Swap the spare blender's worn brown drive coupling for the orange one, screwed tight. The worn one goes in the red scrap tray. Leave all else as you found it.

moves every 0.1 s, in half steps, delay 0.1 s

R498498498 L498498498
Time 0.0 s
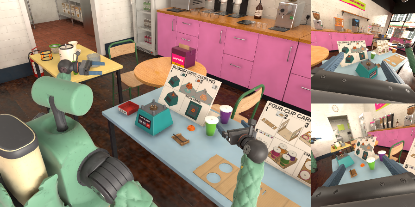C530 R582661488483511598598498517110e551754368 L420638602600508504504507400110e321751592

R498494498 L498496500
R498488500e502490502 L498488500e502492500
R498478500e502480502 L496478500e502482498
R498468498e500470502 L496468498e502474498
R498460498e500464502 L498462498e502466498
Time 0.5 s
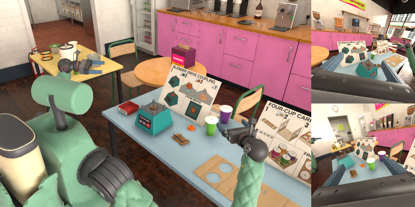C530 R582659488483511598598498517110e551752368 L420636602600508505504507400110e321749593

R498452500e504456502 L498454498e502456500
R498444500e508450503 L498446500e500450506
R498444498e508448503 L498444500e499448508
R498450498e504454502 L498450498e502454504
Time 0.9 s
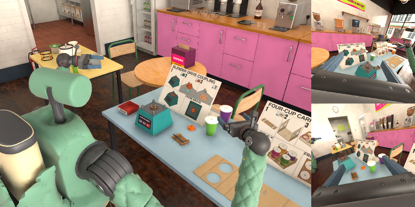C530 R582650488483511598598498517110e552743368 L420627602600508505504507400110e321740593

R498454498e502456502 L496454498e502460500
R496454500e502458502 L496456498e502460498
R496452500e502454502 L498454500e502458500
R498456498e500458502 L498458498e502460498
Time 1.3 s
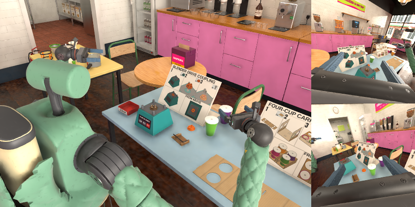C530 R582640488483511598598498517110e552733368 L420617602600508505504507400110e321730594

R498456498e502458504 L498456498e502460500
R498456498e502458504 L498456498e502460500
R498456500e502458502 L498456500e502460498
R498454500e502456502 L496456500e502460498
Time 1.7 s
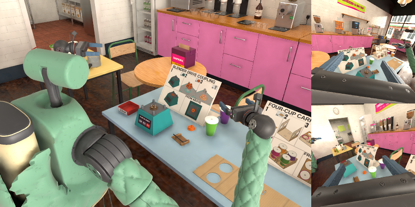C530 R582631488483511598598498517110e552725368 L420608602600508505504507400110e321721594

R498454498e502456502 L496456500e502460498
R498454498e502456502 L498454498e502458500
R498454498e502456504 L498452498e504456502
R498454500e502456504 L498454498e504458500
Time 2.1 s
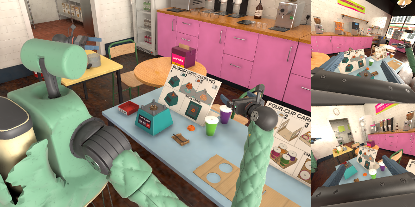C530 R582622488483511598598498517110e552716368 L420600602600508504504507400110e321712594

R496456498e502458502 L496458500e502462498
R496456498e502458502 L496458500e502462498
R498452498e504456504 L496452498e502456500
R498452500e502454504 L498452498e502456500
